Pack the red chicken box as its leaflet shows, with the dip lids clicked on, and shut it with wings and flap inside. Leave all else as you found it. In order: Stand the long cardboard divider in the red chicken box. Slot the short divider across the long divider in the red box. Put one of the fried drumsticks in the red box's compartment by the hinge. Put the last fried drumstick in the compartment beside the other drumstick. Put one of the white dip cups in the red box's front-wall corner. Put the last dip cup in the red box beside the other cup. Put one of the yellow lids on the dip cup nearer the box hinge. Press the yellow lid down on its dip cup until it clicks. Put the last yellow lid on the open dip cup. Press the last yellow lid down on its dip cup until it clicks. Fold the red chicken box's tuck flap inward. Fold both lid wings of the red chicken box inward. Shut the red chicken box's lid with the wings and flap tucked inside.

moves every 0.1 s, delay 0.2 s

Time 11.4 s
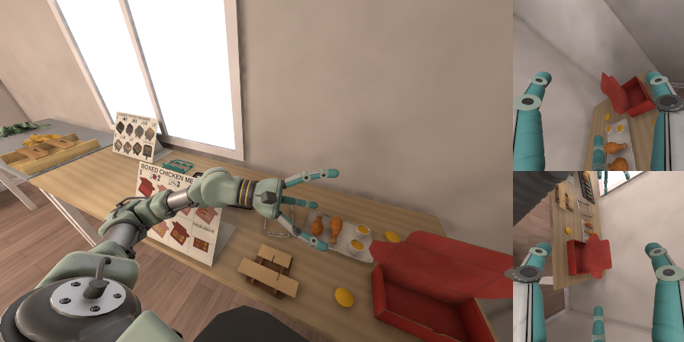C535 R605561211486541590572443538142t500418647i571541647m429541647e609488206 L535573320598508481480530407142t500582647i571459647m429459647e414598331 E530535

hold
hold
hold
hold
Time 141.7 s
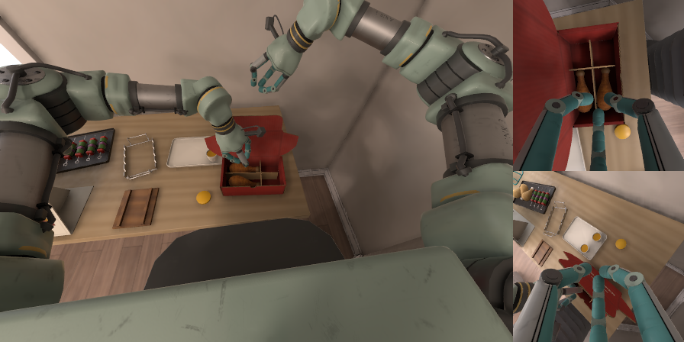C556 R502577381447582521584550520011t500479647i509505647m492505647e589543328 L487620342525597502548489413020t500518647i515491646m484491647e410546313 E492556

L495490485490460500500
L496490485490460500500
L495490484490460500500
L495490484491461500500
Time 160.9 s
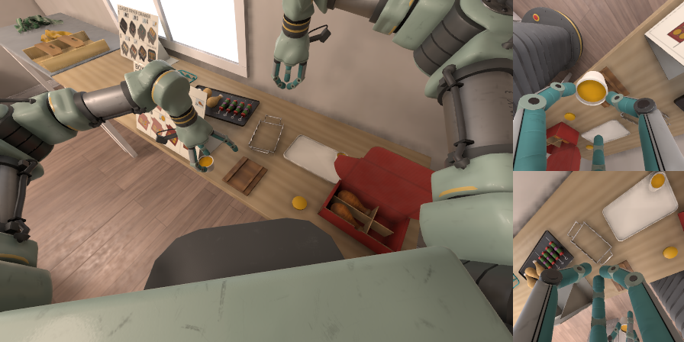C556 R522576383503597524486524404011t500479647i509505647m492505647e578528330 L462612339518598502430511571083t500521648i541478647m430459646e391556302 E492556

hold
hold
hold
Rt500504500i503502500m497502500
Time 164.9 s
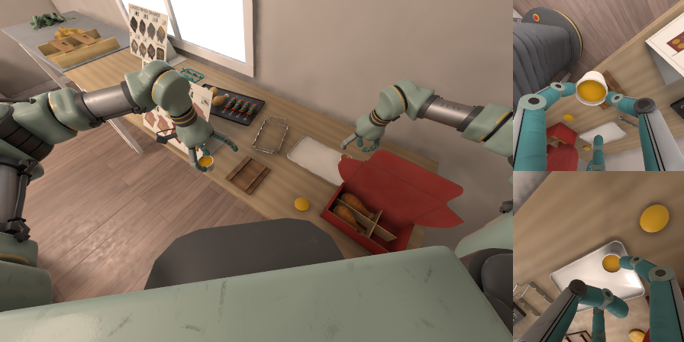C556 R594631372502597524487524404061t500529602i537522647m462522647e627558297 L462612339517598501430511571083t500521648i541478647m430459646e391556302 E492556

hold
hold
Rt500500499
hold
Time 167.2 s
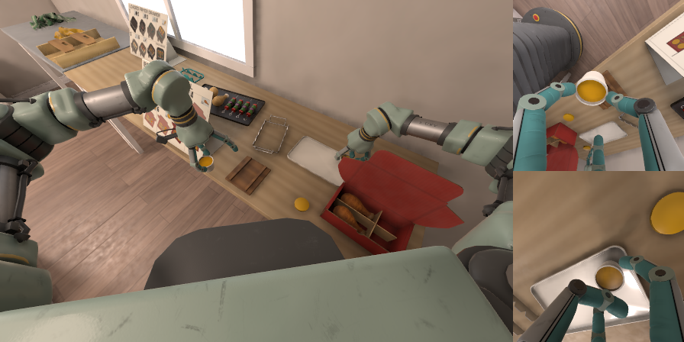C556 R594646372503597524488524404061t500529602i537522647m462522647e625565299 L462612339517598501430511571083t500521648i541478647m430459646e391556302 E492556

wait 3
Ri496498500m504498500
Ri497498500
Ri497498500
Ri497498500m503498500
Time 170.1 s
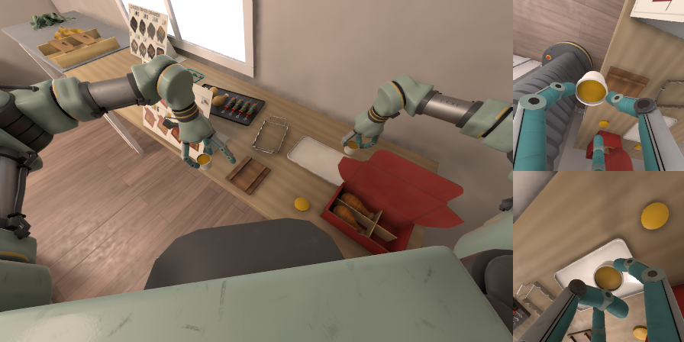C556 R591625373504597524483524405049t500529602i529517648m470518647e626556299 L461612339515598491484512598083t500521648i541478647m430459646e394551305 E492556

R437473530500530500500 L499498499500514500500
R437481530500530500500
R444488526500526499500
R457493519500520499500 L499499498
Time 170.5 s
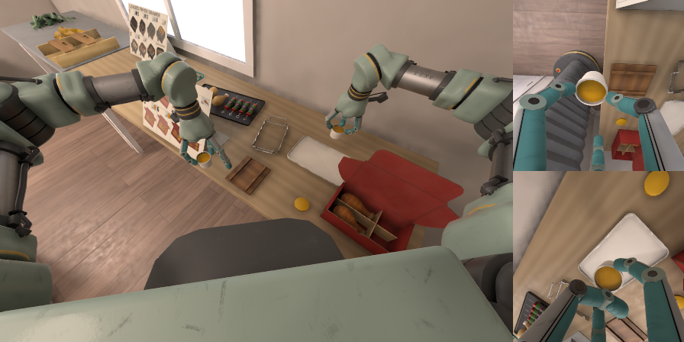C556 R574613382511597522455524414049t500529602i529517648m470518647e614551312 L461611339512598487509512599083t500521648i541478647m430459646e396549306 E492556

R472496512501513500500
R486498505
hold
hold
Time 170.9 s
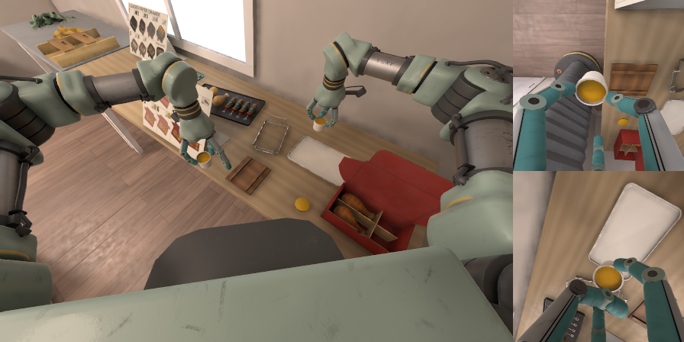C556 R561611388516597519438524426049t500529602i529517648m470518647e599550323 L461611339512598487510512599083t500521648i541478647m430459646e397548306 E492556

R499499499500500500500
R499498499
hold
hold
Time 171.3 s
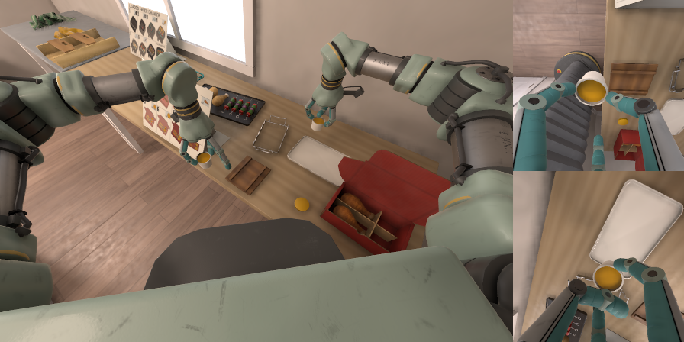C556 R560612388516597519437525427049t500529602i529517648m470518647e598550324 L461611339512598487510512599083t500521648i541478647m430459646e396548306 E492556

hold
R500498498
R501498498
hold
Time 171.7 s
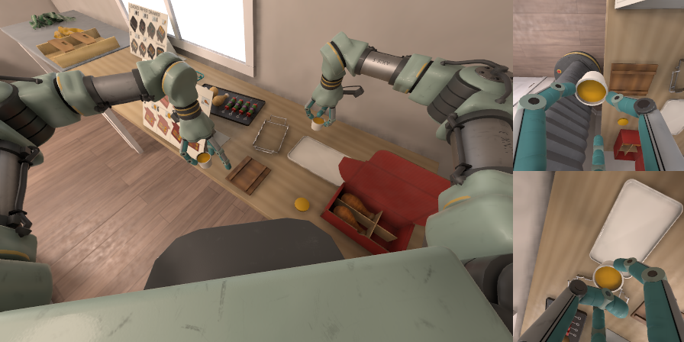C556 R560611388516597519437525426049t500529602i529517648m470518647e598550324 L461612339512598487510512599083t500521648i541478647m430459646e397548306 E492556

hold
hold
hold
hold
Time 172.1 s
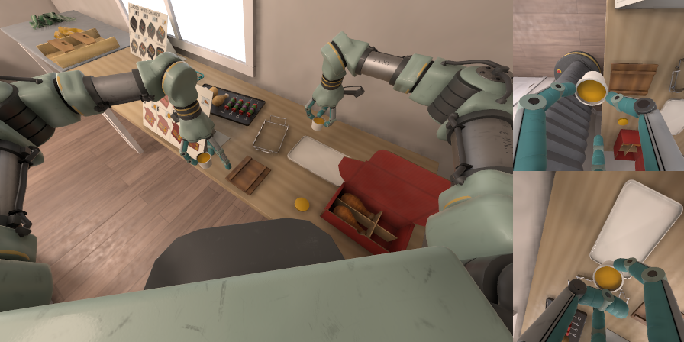C556 R560611388516597519437525426049t500529602i529517648m470518647e598550324 L461611339512598487510512599083t500521648i541478647m430459646e396548306 E492556

B499499494
B498498484
B497496470
B495494458
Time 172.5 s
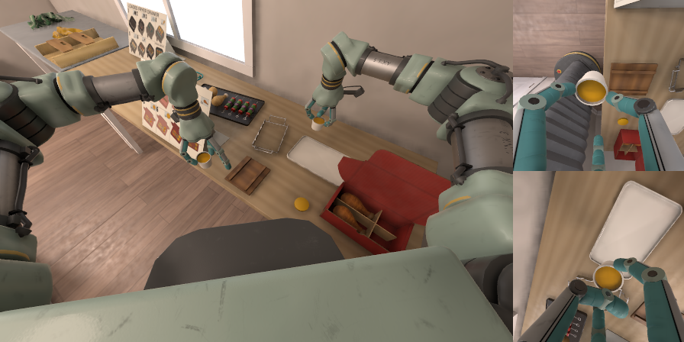C556 R561611388516597519437525426049t500529602i529517648m470518647e598550324 L461612339512598487510512599083t500521648i541478647m430459646e396548305 E492556

R502499498 B493492447
B492491438
B492490430
B491490423
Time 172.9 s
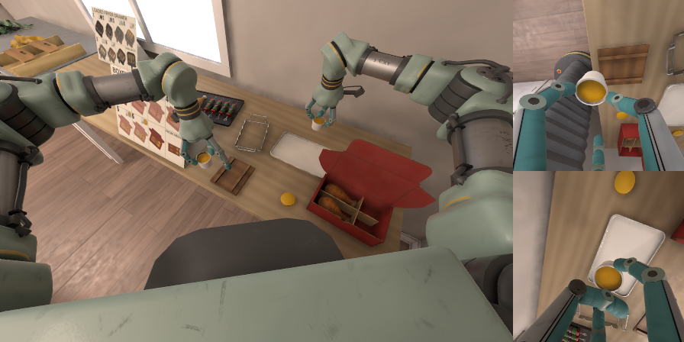C556 R561611388516597519437525426049t500529602i529517648m470518647e596550326 L462612339512598487510512599083t500521648i541478647m430459646e395548303 E492556

B490489419
B489489417
B489488417
B490489418
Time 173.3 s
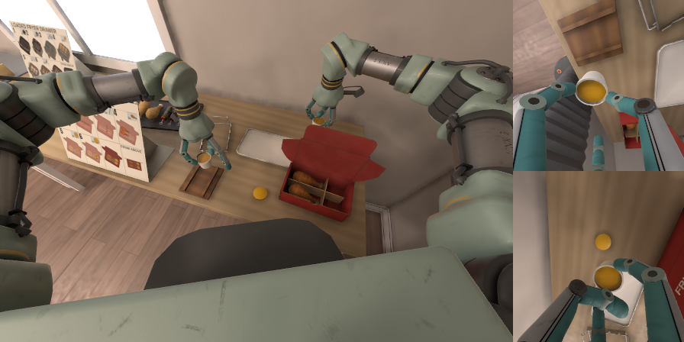C556 R560612388516597519437525426049t500529602i529517648m470518647e595550327 L461612339512598487510512599083t500521648i541478647m430459646e394548303 E492556

B490489422
B491490427
B492491435
B494493444
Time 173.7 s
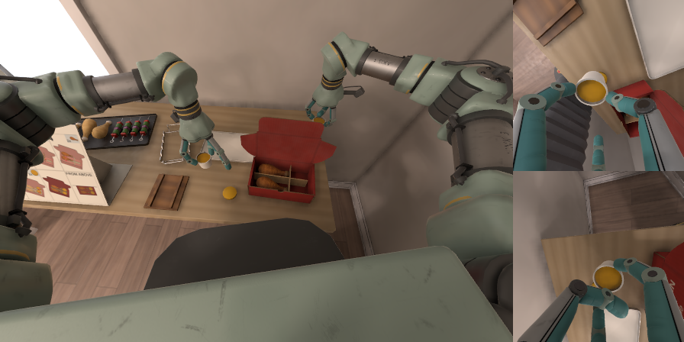C556 R560612388515597519437524426049t500529602i529517648m470518647e594550327 L461611339512598487510512599083t500521648i541478647m430459646e393548303 E492556

B494494455
B496495467
B497497480
B499499491
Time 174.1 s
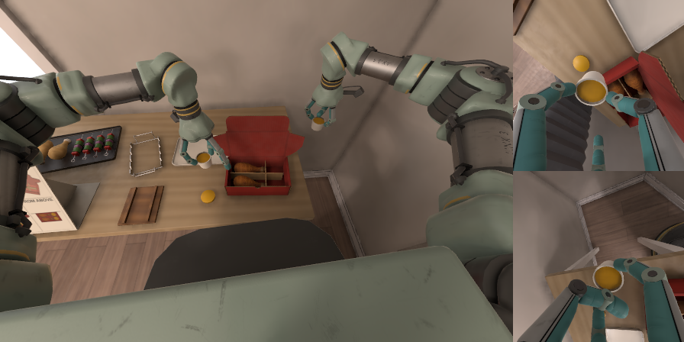C556 R560612388515597519437524426049t500529602i529517648m470518647e596550325 L461611339512598487510512599083t500521648i541478647m430459646e395548305 E492556

hold
hold
hold
hold
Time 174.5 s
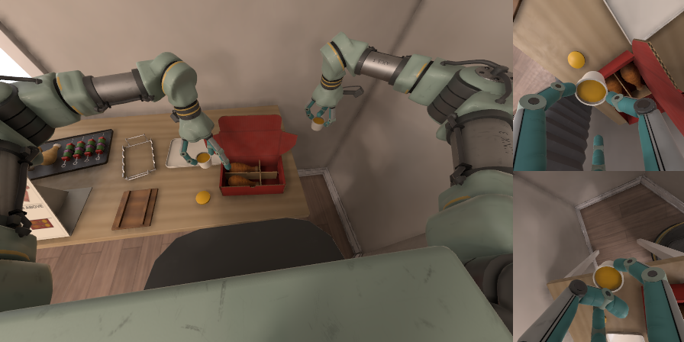C556 R560612388516597519437525426049t500529602i529517648m470518647e597550324 L461611339512598487510512599083t500521648i541478647m430459646e396548306 E492556

hold
hold
hold
hold
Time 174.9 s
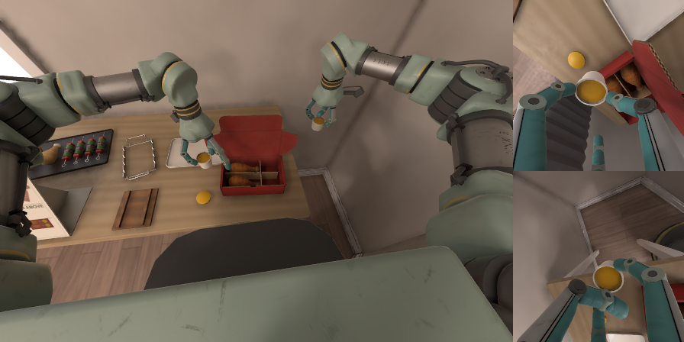C556 R560612388516597519437525426049t500529602i529517648m470518647e598550324 L461611339512598487510512599083t500521648i541478647m430459646e397548306 E492556

hold
L506499494
L515499489
L530500482
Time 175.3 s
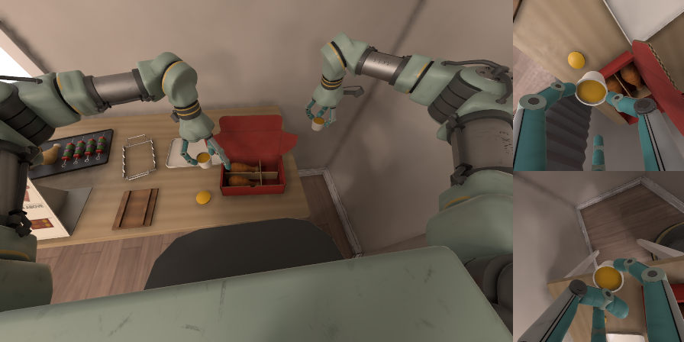C556 R560612388516597519437525426049t500529602i529517648m470518647e598550324 L461611339512598487510512599083t500521648i541478647m430459646e397548306 E492556

L544503477
L557507476
L566511479
L571514488
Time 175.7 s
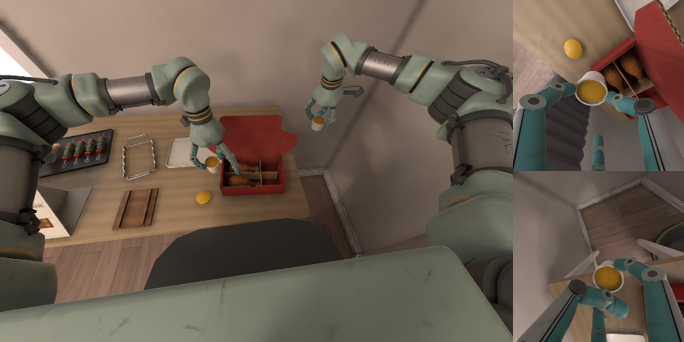C556 R560612388516597519437525426049t500529602i529517648m470518647e598550324 L471612334512599487510512599083t500521648i541478647m430459646e400549308 E492556

L573517496
L573517506
L571518513
L564518517501500499500
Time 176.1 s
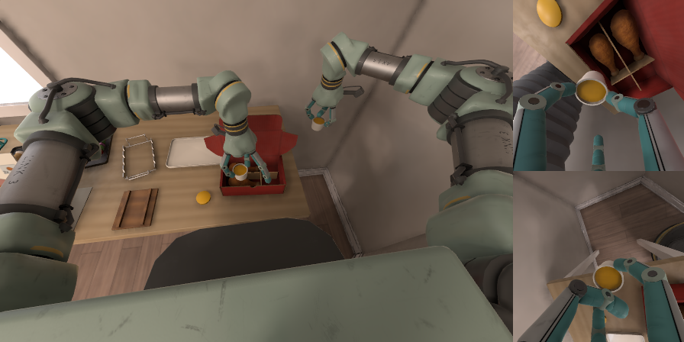C556 R560612388516597519437525426049t500529602i529517648m470518647e598550324 L494617331511598487510512599083t500521648i541478647m430459646e417554316 E492556

L554520517
L538524513
L523526508
L511524504
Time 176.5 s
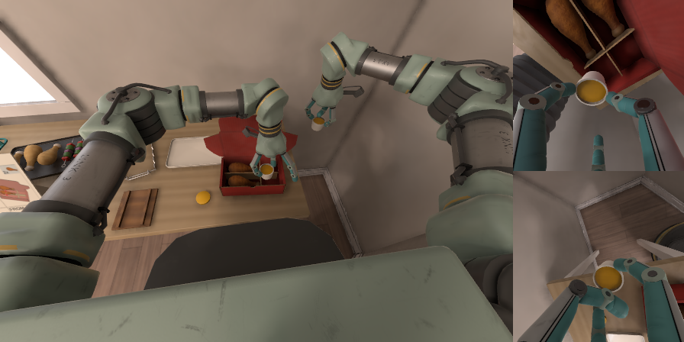C556 R560612388516597519437524426049t500529602i529517648m470518647e597550324 L514624337512598487510512599083t500521648i541478647m430459646e439558320 E492556

L503518501
L500511499
hold
hold
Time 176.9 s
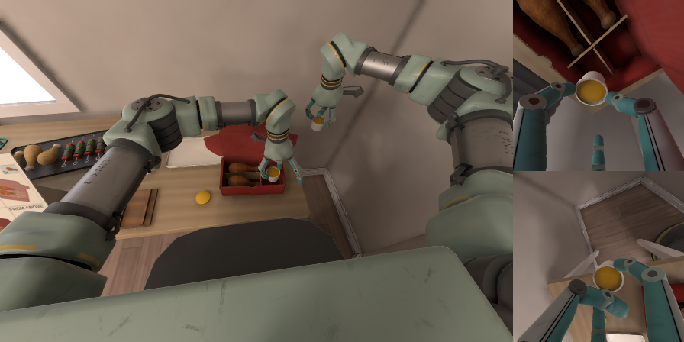C556 R560612388516597519437525426049t500529602i529517648m470518647e597550324 L519632338512598487510511599083t500521648i541478647m430459646e447563319 E492556

hold
hold
hold
hold
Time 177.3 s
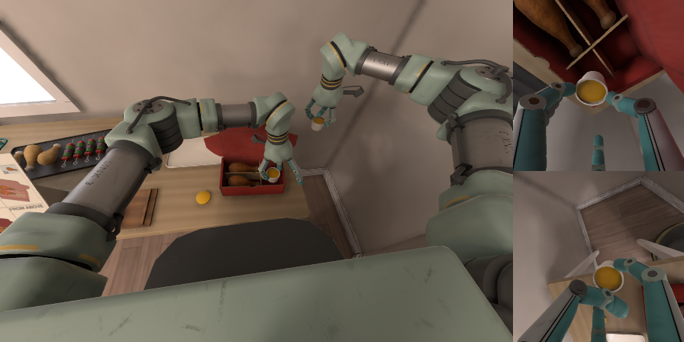C556 R560612388516597519437525426049t500529602i529517648m470518647e597550324 L519633338512598488510511599083t500521648i541478647m430459646e447564319 E492556

hold
L498498499
hold
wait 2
L499503497500502500500
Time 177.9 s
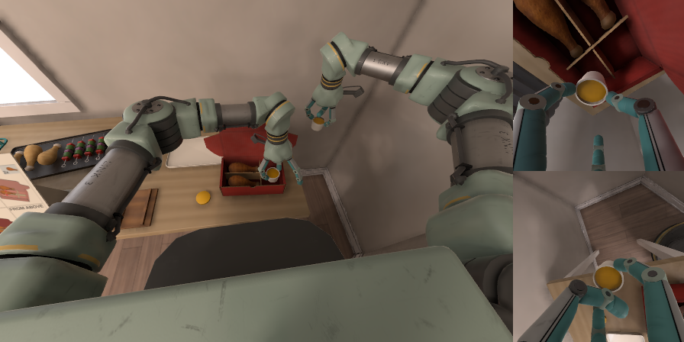C556 R560612388516597519437525426049t500529602i529517648m470518647e597550324 L518633339512598488510511599083t500521648i541478647m430459646e446564319 E492556

L500508496500504500500
L501516495500505500500
L501522496500504500500
L500524497
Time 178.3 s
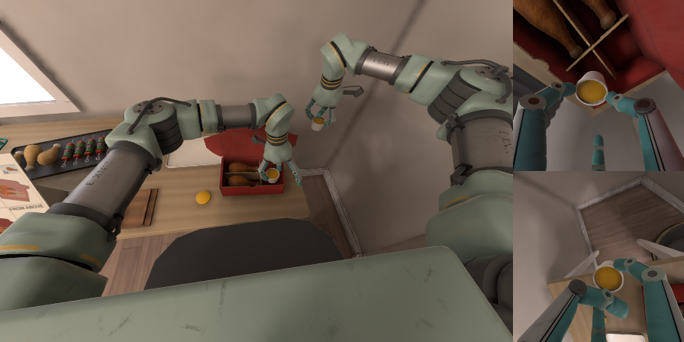C556 R560612388516597519437525426049t500529602i529517648m470518647e597550324 L518634338512598487512511599083t500521648i541478647m430459646e447565319 E492556

L499524498
L499519498
L499514499
L499509499
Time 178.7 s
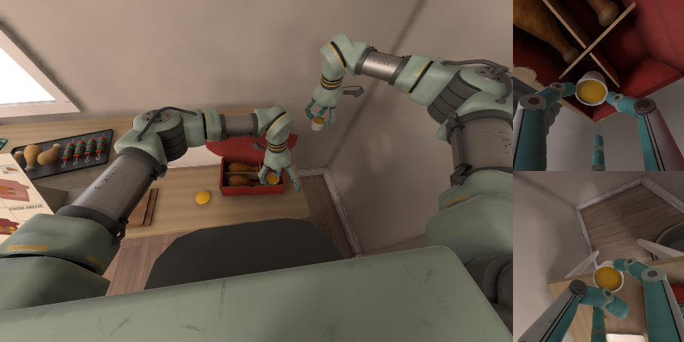C556 R560612388516597519437525426049t500529602i529517648m470518647e597550324 L519642338511598487515512598083t500521648i541478647m430459646e448570318 E492556

L499506499
hold
hold
hold
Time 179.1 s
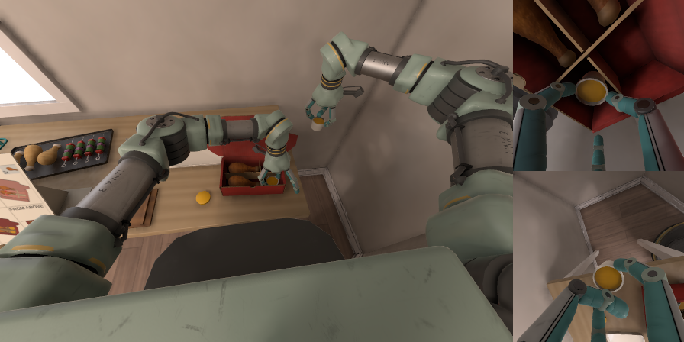C556 R560612388516597519437525426049t500529602i529517648m470518647e597550324 L519646338511598487515511598083t500521648i541478647m430459646e449572317 E492556

hold
Lt500503499i504497500
Li505497500
Li506497500
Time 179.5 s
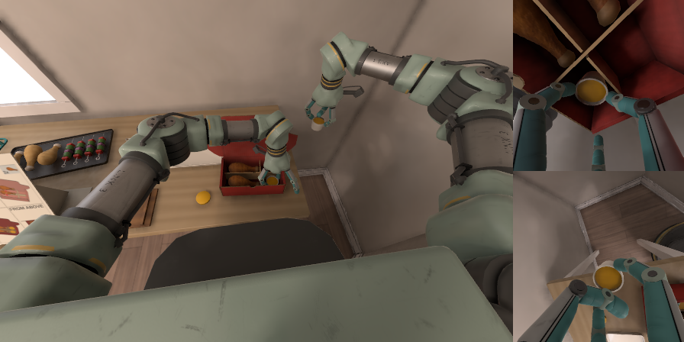C556 R560612388516597519437525426049t500529602i529517648m470518647e597550324 L519646338511598487515511598083t500521648i541478647m430459646e449573317 E492556

L499499498t500504500i505497500
Li504498500
Lt500503501i501500500
Lt500502501i498502500
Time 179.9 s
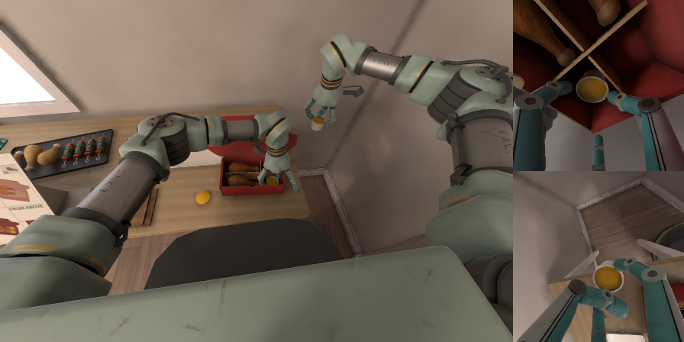C556 R560612388516597519437525426049t500529602i529517648m470518647e597550324 L519646338511598487515511598090t500525647i547475647m430459646e449573317 E492556

Lt500502502i496503500
Lt500501501i495503500
L499499499t500499501
Lt500498500i499500500
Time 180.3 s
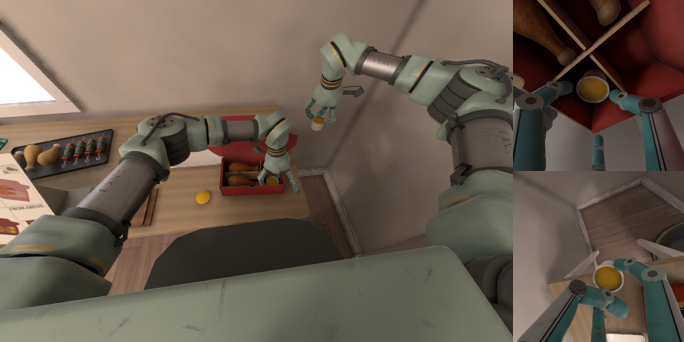C556 R560612388516597519437525426049t500529602i529517648m470518647e597550324 L519646338511598487515511598090t500527648i545477647m430459646e449573317 E492556

Lt500497499i501499500
Lt500499499
Lt500500499
Li501499500
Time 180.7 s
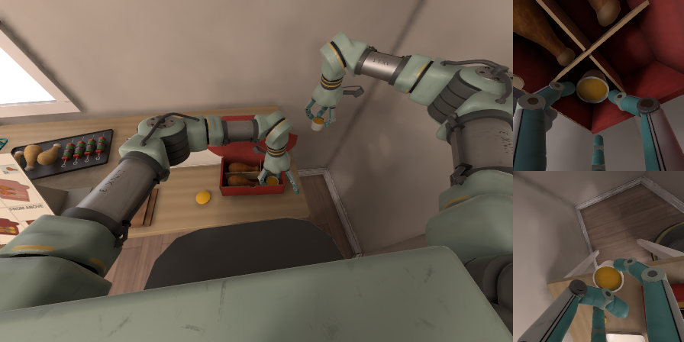C556 R560612388516597519437525426049t500529602i529517648m470518647e597550324 L519646338511598487515511598087t500525648i543477647m430459646e449573317 E492556

Li501498500
R499496494 L499497498i500498500
R499493487 L499494499
R498488474 L499488499
R497482458 L499479499
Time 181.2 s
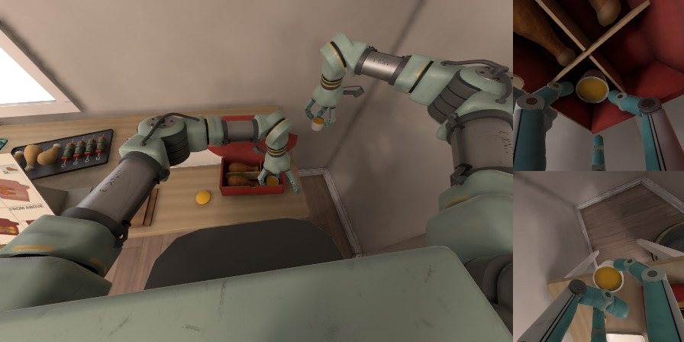C556 R560612388516597519437524426049t500529602i529517648m470518647e597550324 L519646338511598487515511598088t500525647i544476647m430459646e449573317 E492556

R491477444 L499468498
R483475436 L498455498
R471479436 L492447497502500498500
R458487442 L481445495504499497500e471473504
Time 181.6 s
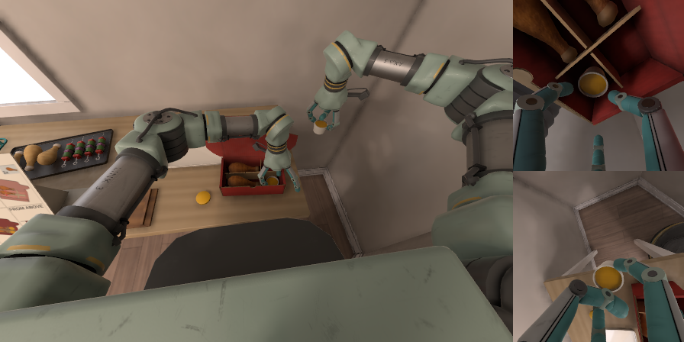C556 R559607377516597519437525427049t500529602i529517648m470518647e604548320 L519641338511598487515511598088t500525647i544475647m430459646e448569318 E492556

R445499455 L465452493508498494500e448481500
R435511469 L447463491511497491500e426490493
R431524484 L433473492515497488500
R431534495 L424480494517496486500
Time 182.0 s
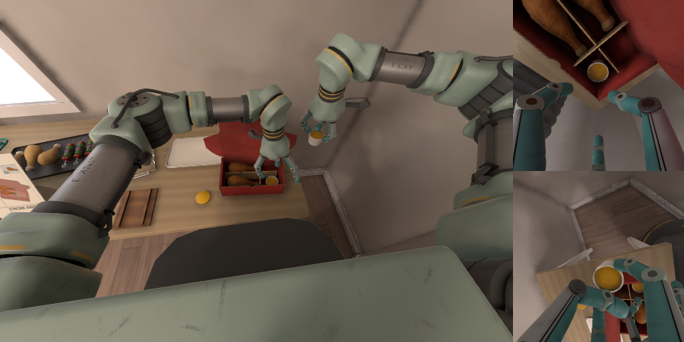C556 R548603359516597520437525427049t500529602i529517648m470518647e603545320 L514625337514599491515507599088t500525647i544475647m430459646e439560320 E492556

R437542503 L421483497518496485500
R446546506 L421485500518496485500
R459547507500500501500 L423485503518496486500
R473545505 L427487506518497487500
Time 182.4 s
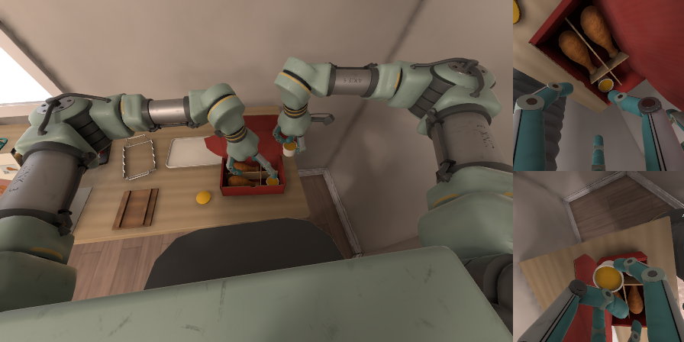C556 R528612356516597519437525426049t500529602i529517648m470518647e586551329 L493617336528596510510487599088t500525647i544475647m430459646e409560312 E492556

R485538503 L437488507515497489500
R494529500 L452491506512498491500
R499518500 L470494504507498494500
L485497502504499497500
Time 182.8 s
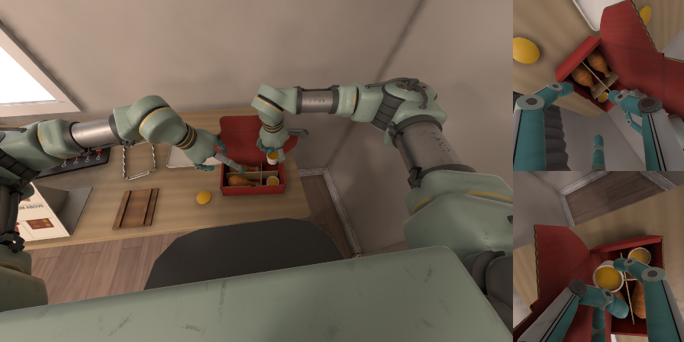C556 R517627358516597518437524426049t500529602i529517648m470518647e576562332 L470613338541586529503467594088t500525647i544475647m430459646e382564292 E492556

L495498501
hold
hold
hold
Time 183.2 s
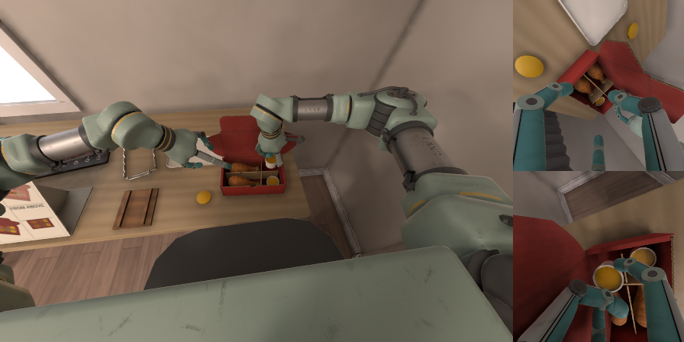C556 R516632358516597519437524426049t500529602i529517648m470518647e575565332 L462611340545582535499461592088t500525647i544475647m430459646e374566284 E492556

hold
hold
L502499499
L503499499
